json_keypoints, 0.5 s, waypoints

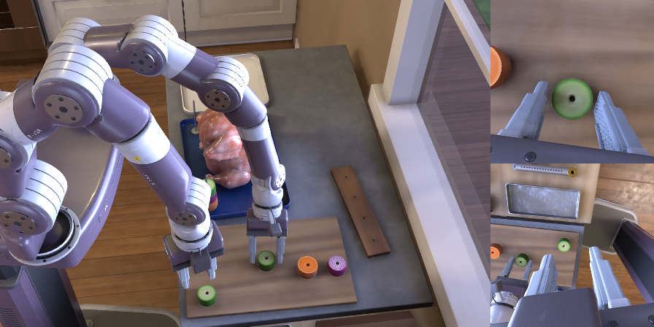R 334 -203 1134, 0 0 -100, -89 -45 0, 40. L 460 35 838, 2 -38 -93, -100 -4 -1, 54. Base. Camera 465 -837 2195, -4 65 -76, 100 7 0
{"right": {"points": [333.8, -203.2, 1253.9, 361.1, -189.7, 1134.0, 307.6, -216.6, 1133.7]}, "left": {"points": [456.9, 80.4, 948.9, 422.4, 33.3, 837.7, 496.6, 36.6, 838.0]}, "base": [0.0, 0.0, 0.000]}

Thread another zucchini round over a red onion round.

{"right": {"points": [333.7, -203.1, 1253.9, 361.0, -189.5, 1134.0, 307.5, -216.4, 1133.7]}, "left": {"points": [455.9, 80.6, 945.2, 423.9, 33.6, 833.7, 495.1, 37.3, 834.4]}, "base": [0.0, 0.2, 0.000]}
